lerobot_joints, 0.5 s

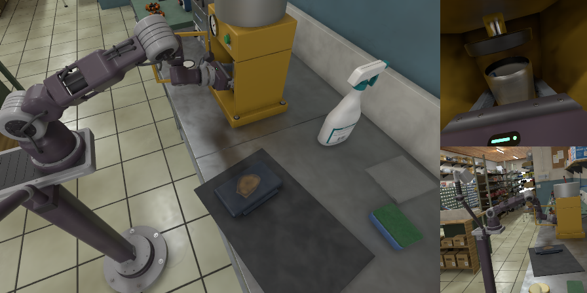R joints 6 68 47 102 21 -73 133, 728 129 111, 97 0 -23, 0 -100 0, 80. Camera 388 -508 600, 20 59 -78, 93 -37 -4
{"j1.pos": 5.7, "j2.pos": 68.3, "j3.pos": 46.6, "j4.pos": 101.7, "j5.pos": 21.5, "j6.pos": -73.2, "j7.pos": 132.7, "grip.pos": 73}

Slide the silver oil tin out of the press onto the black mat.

{"j1.pos": 5.1, "j2.pos": 66.7, "j3.pos": 48.5, "j4.pos": 121.1, "j5.pos": 24.4, "j6.pos": -92.4, "j7.pos": 139.2, "grip.pos": 64}
